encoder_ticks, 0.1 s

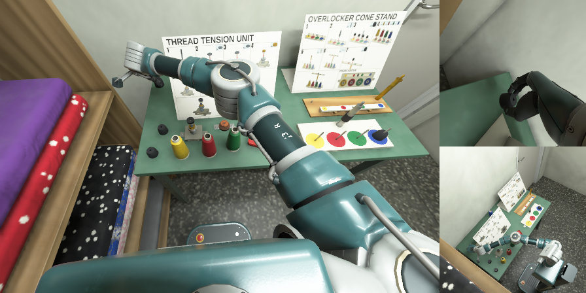R joints 85 -14 -96 41 -131 53 -145, 720 210 105, 28 -23 -93, 84 53 13, 29, tips 15 24 124, 24 67 126, 6 68 125, -10 41 57, -22 41 52. Torso joints 626. Base. Head -5 60. Camera 121 -6 550, 49 -4 -87, -9 -100 0
3019,1888,953,2517,561,2652,393,29,15,24,124,24,67,126,6,68,125,-10,41,57,-22,41,52,626,0,0,2048,1992,2732

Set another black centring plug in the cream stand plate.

3019,1886,945,2516,564,2648,397,14,17,36,122,23,62,124,6,63,123,-10,42,56,-22,42,51,645,0,0,2048,1992,2731
